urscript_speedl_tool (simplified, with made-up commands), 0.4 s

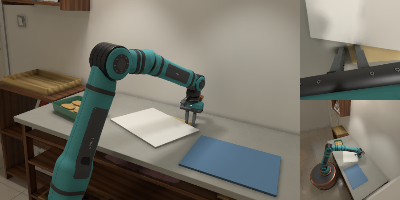R 249 584 1330, 0 100 0, -89 0 45, 25. Camera 600, 2 33 94, 100 -7 0

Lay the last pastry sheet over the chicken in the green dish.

speedl(in_tool([-0.002, 0.002, 0.000, -0.02, 0.00, 0.00]), a=5)
rq_move(198)
